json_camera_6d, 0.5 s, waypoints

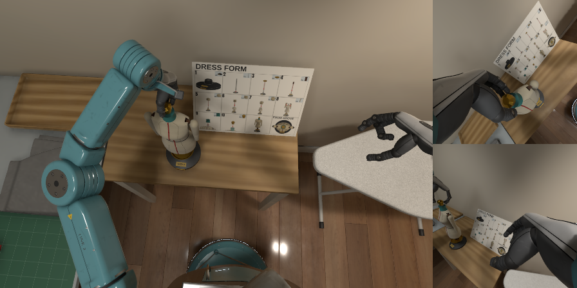R 347 -6 647, -56 33 76, -10 -94 33, 37, tips 15 11 124, 15 82 125, 6 43 74. L -135 -100 753, -12 64 76, -22 73 -65, 37, tips 15 -21 124, 24 -73 126, 7 -73 125. Base. Camera 1095, -1 -33 -95
{"right": {"position": [0.347, -0.006, 0.647], "rotation": [-0.821, -0.107, -0.561, -0.101, -0.939, 0.328], "gripper": 0.037, "thumb": [0.015, 0.011, 0.124], "index": [0.015, 0.082, 0.125], "middle": [0.006, 0.043, 0.074]}, "left": {"position": [-0.135, -0.100, 0.753], "rotation": [0.968, 0.245, -0.060, -0.225, 0.728, -0.648], "gripper": 0.037, "thumb": [0.015, -0.021, 0.124], "index": [0.024, -0.073, 0.126], "middle": [0.007, -0.073, 0.125]}, "base": [0.000, 0.000, 0.000]}

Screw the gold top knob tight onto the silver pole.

{"right": {"position": [0.347, -0.006, 0.647], "rotation": [-0.821, -0.108, -0.561, -0.101, -0.939, 0.328], "gripper": 0.037, "thumb": [0.015, 0.011, 0.124], "index": [0.015, 0.081, 0.125], "middle": [0.006, 0.043, 0.074]}, "left": {"position": [-0.137, -0.100, 0.753], "rotation": [0.593, -0.753, 0.284, 0.748, 0.385, -0.541], "gripper": 0.037, "thumb": [0.015, -0.021, 0.124], "index": [0.024, -0.073, 0.126], "middle": [0.007, -0.073, 0.125]}, "base": [0.000, 0.000, 0.000]}
